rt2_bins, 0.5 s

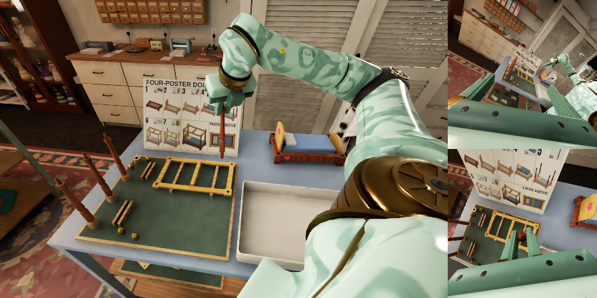R 450 -413 292, 45 -21 -87, -43 -90 -1, 18. L 353 405 368, 49 -86 -14, -78 -51 36, 110. Base. Head -48 40. Camera 130 -63 545, 51 -57 -64, -74 -67 0

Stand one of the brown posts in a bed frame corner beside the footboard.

0 61 60 141 129 128 87 255 128 128 128 128 128 128 0 128 128 128 128 128
